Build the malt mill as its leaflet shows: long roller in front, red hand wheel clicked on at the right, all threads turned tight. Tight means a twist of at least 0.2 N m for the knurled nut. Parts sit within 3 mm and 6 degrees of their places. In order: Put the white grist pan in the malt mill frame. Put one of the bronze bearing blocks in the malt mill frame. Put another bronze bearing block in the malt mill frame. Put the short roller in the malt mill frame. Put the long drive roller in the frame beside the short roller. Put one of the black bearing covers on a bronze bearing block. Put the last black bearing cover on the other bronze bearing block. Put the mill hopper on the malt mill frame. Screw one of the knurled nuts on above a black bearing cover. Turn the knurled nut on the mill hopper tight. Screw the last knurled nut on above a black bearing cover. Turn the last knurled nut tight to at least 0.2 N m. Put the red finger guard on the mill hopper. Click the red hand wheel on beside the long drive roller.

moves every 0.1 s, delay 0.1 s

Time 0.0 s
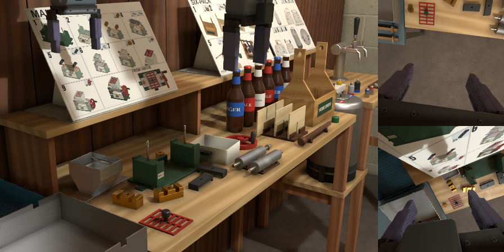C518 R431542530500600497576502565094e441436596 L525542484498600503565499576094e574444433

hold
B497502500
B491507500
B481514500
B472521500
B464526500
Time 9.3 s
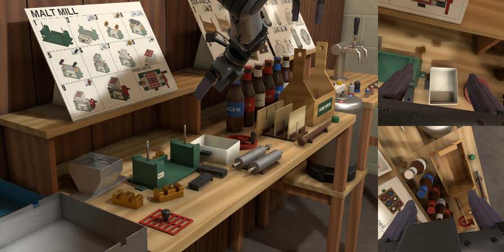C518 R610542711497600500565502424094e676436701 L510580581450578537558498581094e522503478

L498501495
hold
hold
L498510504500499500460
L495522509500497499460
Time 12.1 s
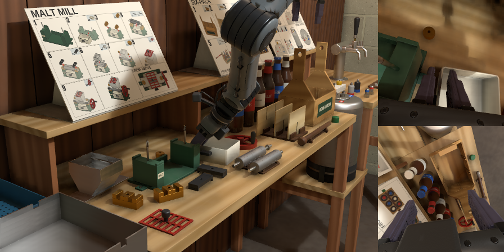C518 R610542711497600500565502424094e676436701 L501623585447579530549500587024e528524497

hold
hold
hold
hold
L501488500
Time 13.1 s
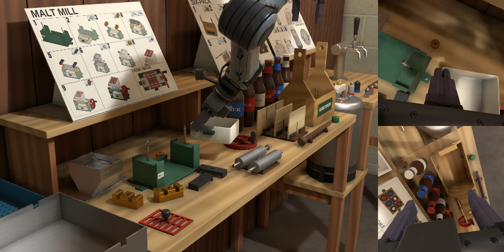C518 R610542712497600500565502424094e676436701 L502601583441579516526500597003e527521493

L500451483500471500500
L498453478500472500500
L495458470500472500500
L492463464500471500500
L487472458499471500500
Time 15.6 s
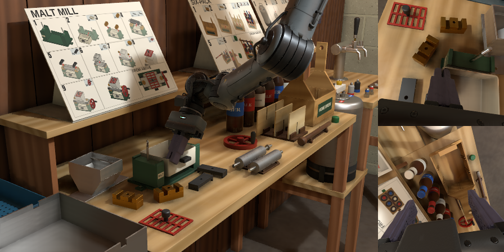C518 R610542712497600500565502424094e676436701 L486618538464579451419500559003e548538499

L498509501
L500503500
hold
hold
L499501499
L498501498
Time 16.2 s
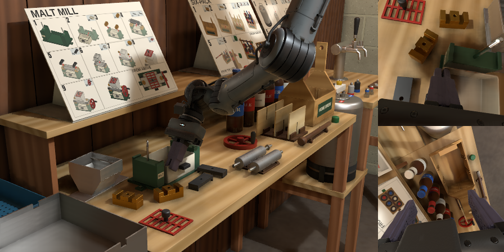C518 R610542711497600500565502424094e676436701 L485621538464579451420500559003e549539500

hold
hold
hold
L500501499500500500522
hold
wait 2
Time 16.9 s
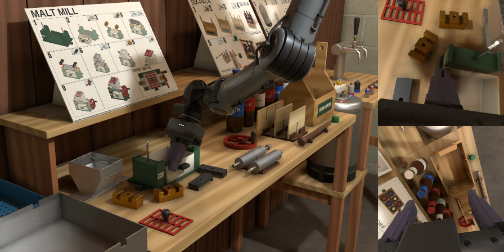C518 R610542712497600500565502424094e676436701 L485621538464579451420500559003e549539500

hold
hold
hold
hold
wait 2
L500487500
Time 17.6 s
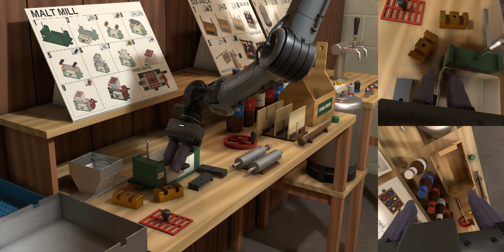C518 R610542711497600500565502424094e676436701 L485621538464579451420500559025e550539500

L500474497500501500522
L501471483500507500500
L504476470500514500500
L504491461499518500500e527487457
L498506460499519500500e539494467
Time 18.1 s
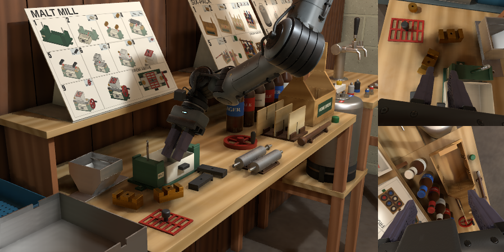C518 R610542711497600500565502424094e676436701 L485609527456579458431500573042e553532482

L493518471500517500500
L489521483500513500500
L492514493
L498505498500502501500
hold
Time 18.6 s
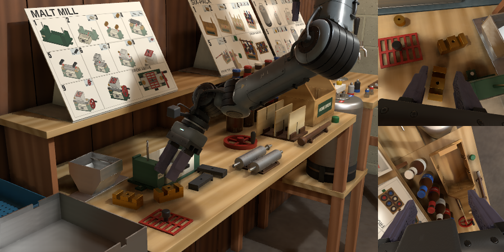C518 R610542712497600500565502424094e676436701 L482616518448579467446500584047e563532477

L500500499
L500502500
L500512500500501500500
L501522500
L501526500
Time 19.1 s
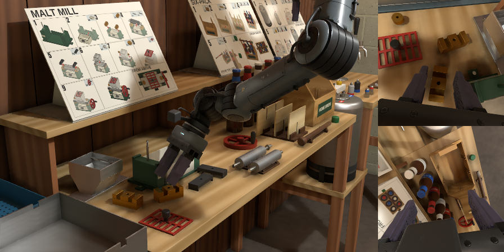C518 R610542711497600500565502424094e676436701 L482622518448579468447500585047e563534479

L500524501
L500514500
L500504500
hold
L500500500500500499460
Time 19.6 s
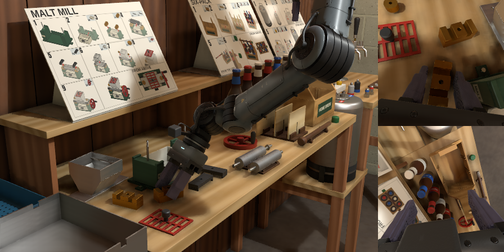C518 R610542711497600500565502424094e676436701 L482628518448579468447500585047e563536483

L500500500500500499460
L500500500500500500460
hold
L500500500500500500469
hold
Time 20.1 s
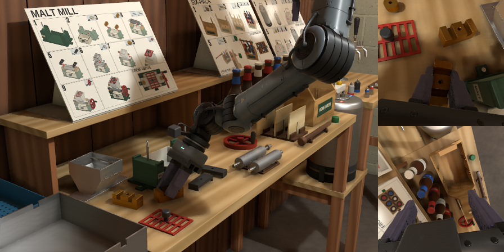C518 R610542711497600500565502424094e676436701 L482628518448579468447500585030e563536483

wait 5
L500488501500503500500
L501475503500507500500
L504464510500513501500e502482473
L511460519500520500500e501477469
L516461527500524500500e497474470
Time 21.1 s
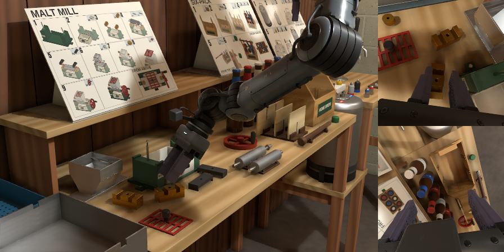C518 R610542712497600500565502424094e676436701 L485614523443579479465500594020e564528472

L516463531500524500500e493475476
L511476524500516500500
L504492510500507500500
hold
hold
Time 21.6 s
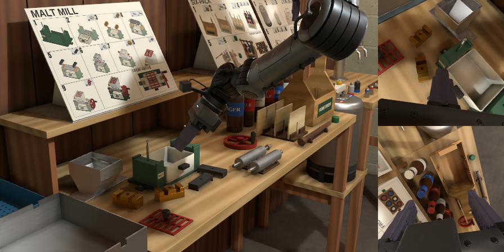C518 R610542711497600500565502424094e676436701 L490604532439579493489500599000e561521465

L499506491500494500540
L497514482500488500540
L493520475500483500540
L488522472500479500540
L486521478500481500540
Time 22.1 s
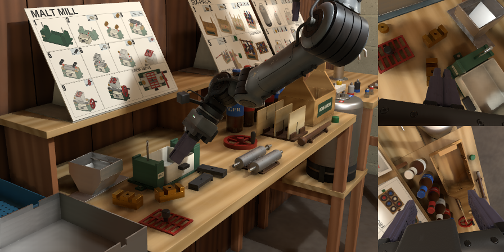C518 R610542711497600500565502424094e676436701 L486612522443579479465500594019e564526470

L487517488500486500527
L493509495500492500500
L498503498
hold
L500500500
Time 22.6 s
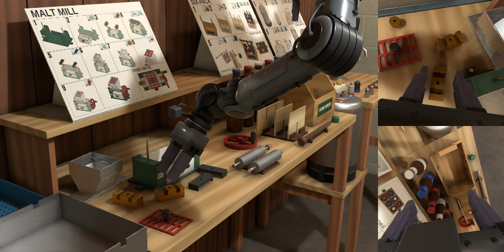C518 R610542711497600500565502424094e676436701 L483616518446579471453500588046e564531475

L500502501
L500512501
L500522500
L501526501
L500524501e502510514
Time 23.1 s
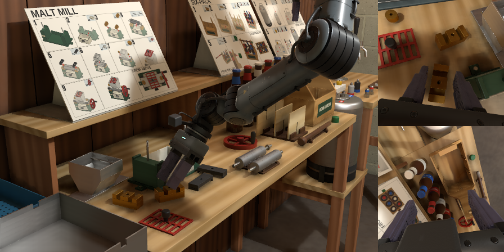C518 R610542712497600500565502424094e676436701 L483624518446579471453500588046e563533479

L500515500
hold
hold
L500500500500501500460
L500500500500501500460
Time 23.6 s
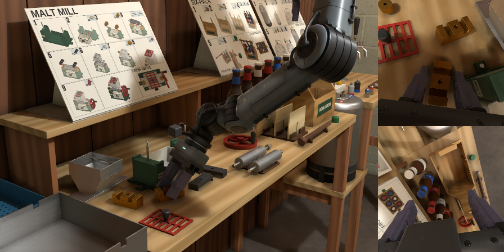C518 R610542712497600500565502424094e676436701 L483628518446579471453500588046e564535481

L500500500500500500460
hold
L500500500500500500464
hold
hold
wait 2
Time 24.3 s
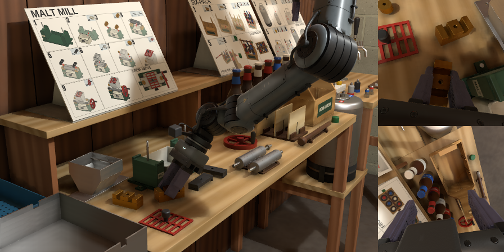C518 R610542711497600500565502424094e676436701 L483628518446579471453500589030e564535481

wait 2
L502489502500502500500
L504477505500506500500
L507466513500513500500
L512461522500520500500
L515460528500523500500e495474472
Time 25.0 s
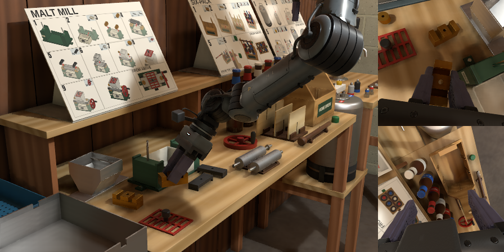C518 R610542712497600500565502424094e676436701 L487615524442579482471500596030e563527471

L515461530500523500500e494475477
L512463534500524501500
L510465536500524501500
L507468540501523500500
L504472544501523500500
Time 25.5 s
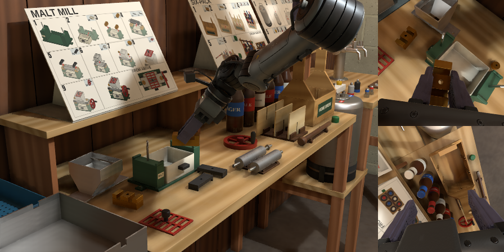C518 R610542711497600500565502424094e676436701 L494596543439579509515500599030e557515462

L500476547500524500500e488501505
L497482549500524500500
L495492550501524500500
L494502547501522500500
L496513532500514500500
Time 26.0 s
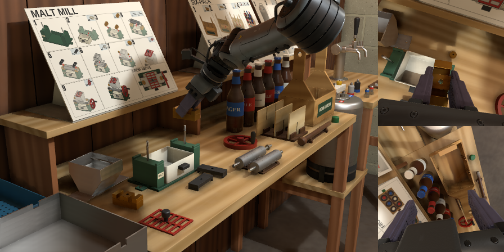C518 R610542711497600500565502424094e676436701 L493589569449579534556500583030e550520468

L499520516
L500515505
hold
hold
hold
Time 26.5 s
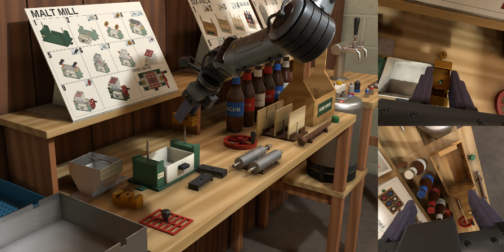C518 R610542711497600500565502424094e676436701 L492595573451579536559500580030e550523472

L500501500
L499503500501500499500
L499505500
L499505499
hold
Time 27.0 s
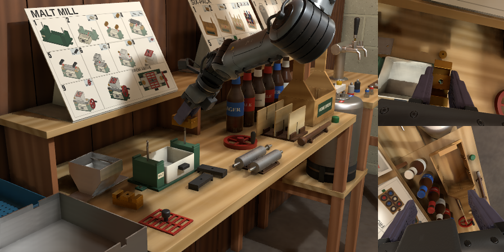C518 R610542712497600500565502424094e676436701 L492598573451579537559499580030e550524473

L500500500
hold
hold
L500501499
L500504499
L500505500
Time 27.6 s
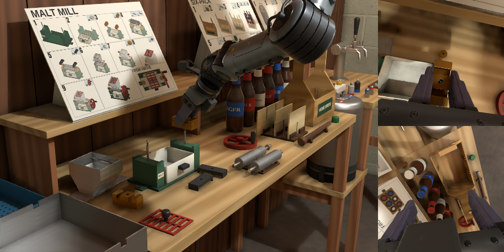C518 R610542711497600500565502424094e676436701 L492598572451579537559499580030e550524473

L500505500
L500504500
L500504500
hold
hold
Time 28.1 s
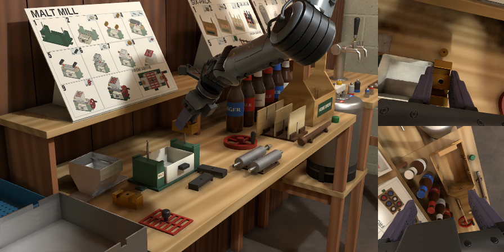C518 R610542712497600500565502424094e676436701 L492602573451579537559499580030e550525474

hold
L500506499
L500513499
L500515500e506507506
L499514500
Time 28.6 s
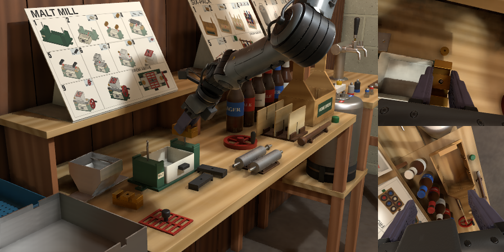C518 R610542711497600500565502424094e676436701 L492605572451579537559499580030e552527476

L500511500
L500507500
L500504499
L500502500
L500501500
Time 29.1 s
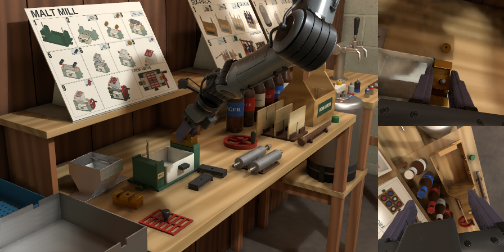C518 R610542712497600500565502424094e676436701 L492611572451579537559499580030e552528477

hold
hold
L500501500500500500514
hold
hold
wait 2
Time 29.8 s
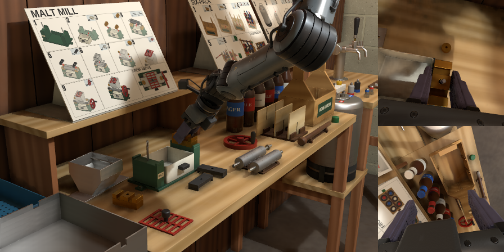C518 R610542711497600500565502424094e676436701 L492611572451579537559499580044e552529477

L500500500
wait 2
L500485499
L501471496500500500503
L500465483500498501500
L501467469500497501500
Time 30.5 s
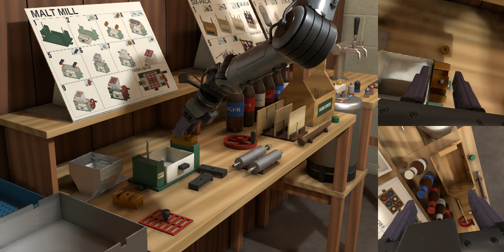C518 R610542712497600500565502424094e676436701 L492603571451579537559499581044e551523471

L497481457500497500500e499465468
L490496450500497500500
L484507449501497501500
L478511450501497501500
L473515453500497501500
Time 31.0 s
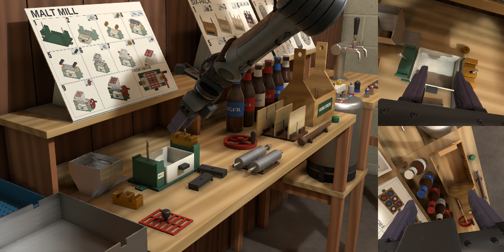C518 R610542711497600500565502424094e676436701 L487598546448578534554499584047e549505458

L470517456500497501500
L469518458500497501500
L467519460500497501500e500506503
L465521462500496501500
L466523465500496500500
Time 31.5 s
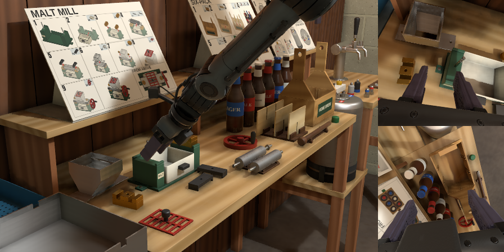C518 R610542711497600500565502424094e676436701 L470607523445577532549500587047e548505459

L471521472
L478517480500499501500
L488510489
L496503496500500500500
hold
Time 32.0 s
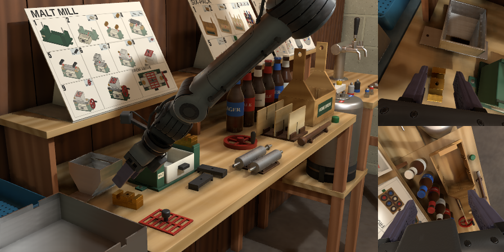C518 R610542712497600500565502424094e676436701 L458616512443576531547500588047e546511464

hold
L501512500500499500500
L501524500
L502528502499499500500
L500524500
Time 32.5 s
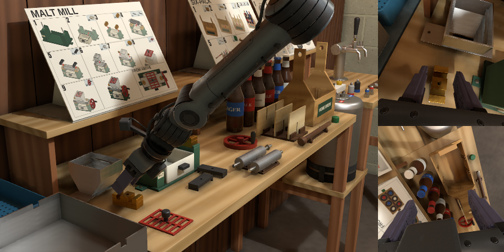C518 R610542712497600500565502424094e676436701 L458623512443577530546499589047e546517468

L500515500
hold
hold
L500499499500500500460
L500500500500500500460
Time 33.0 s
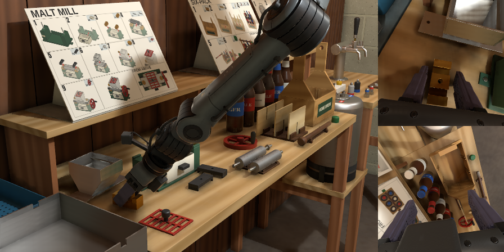C518 R610542711497600500565502424094e676436701 L458628512443577529546500589047e546520471

L500500500500500500460
hold
L500500500500500500466
L500500500
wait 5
L501486504
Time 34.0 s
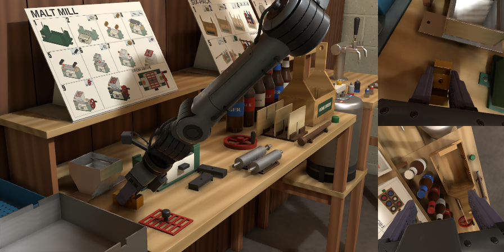C518 R610542711497600500565502424094e676436701 L458628512443577529546500589030e546520471

L502472509
L501460517501502501500e500477480
L504454525501504500500e498474481
L508452530500505500500e493470482
L509453531500506500500
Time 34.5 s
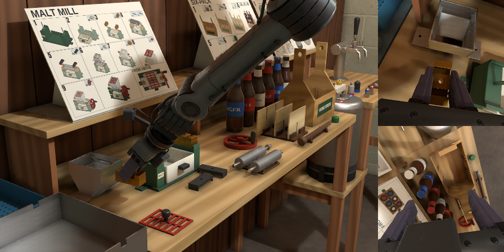C518 R610542712497600500565502424094e676436701 L460610520444577531549500587030e545507461

L513459535501507500500
L515468538501507500500
L514485534500506500500
L510498524500504500500
L505502512
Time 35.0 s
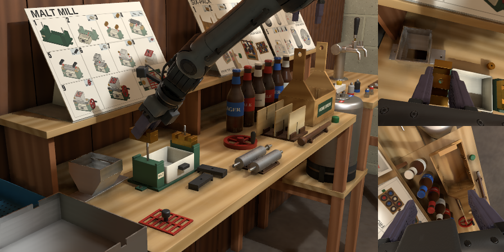C518 R610542712497600500565502424094e676436701 L468595538448577537558500581030e542501459

L501500503
L500499500
hold
L500500500
L499501499500501501500
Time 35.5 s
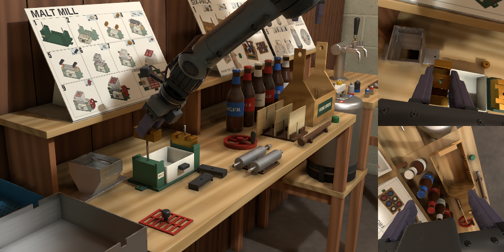C518 R610542712497600500565502424094e676436701 L469595540448577538559500581030e542502460

L499503499
L500504499
L500505500
hold
hold
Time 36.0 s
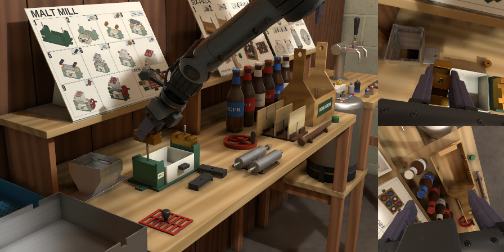C518 R610542712497600500565502424094e676436701 L468598540448576538560500580030e543504461

hold
L500502499
L499505500
L500505500
L500504500
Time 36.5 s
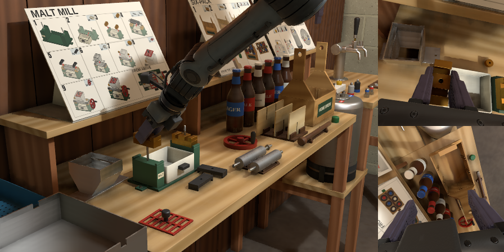C518 R610542712497600500565502424094e676436701 L468600540448576538560500580030e543505461

L499504499
L499504500
hold
hold
hold
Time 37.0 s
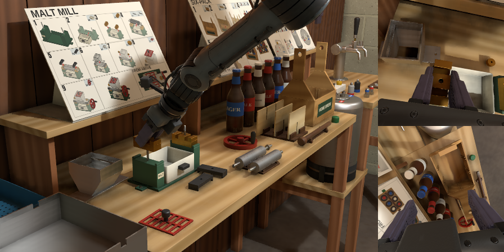C518 R610542712497600500565502424094e676436701 L468601540448576538560500580030e543507462

L500506499
L500513499
L500516500
L499513500
L500510500
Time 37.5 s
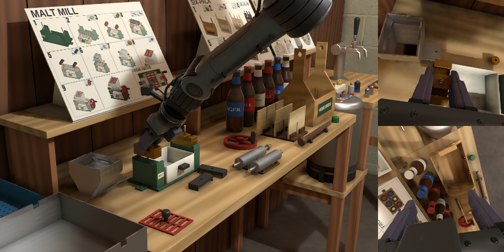C518 R610542712497600500565502424094e676436701 L468608540448576538560500580030e545512465

L500507500
L499504500
L500503499
hold
hold
